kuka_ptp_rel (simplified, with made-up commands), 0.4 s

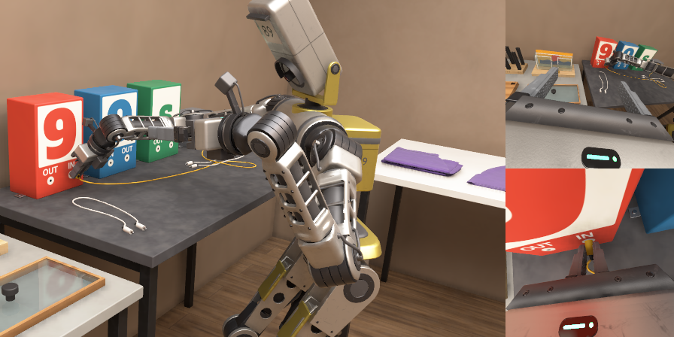R joints 68 35 -66 76 -148 86 76, 635 -309 54, 50 -41 -76, -64 -77 -1, 13. L joints 26 57 33 101 -63 87 -30, 403 366 352, 58 -80 -16, -81 -59 -2, 110. Torso joints 363. Base. Camera 503 1348 580, -22 -93 -28, -97 21 9

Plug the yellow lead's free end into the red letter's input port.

R: PTP_REL {A1 -0.03, A2 0.12, A3 0.12, A4 0.12, A5 0.23, A6 -0.11, A7 -0.23}
R: GRIP(30.2)
L: PTP_REL {A1 0.02, A2 0.00, A3 -0.08, A4 -0.06, A5 -0.02, A6 -0.02, A7 -0.05}
